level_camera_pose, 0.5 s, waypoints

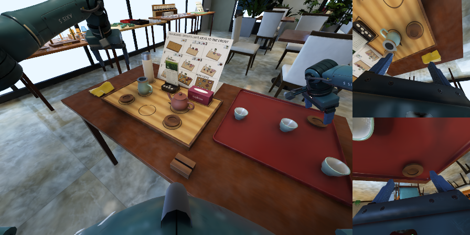R 594 359 415, 54 84 -3, 5 1 100, 94. L -262 205 570, -6 94 34, -98 0 -18, 94. Base. Head 0 43. Camera 1179, 0 68 73, 100 0 0
R649590354554584497505501600094 L434551393494594534402500482094 B500500500 E500500

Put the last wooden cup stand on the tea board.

R652593354555583495508501600094 E499499
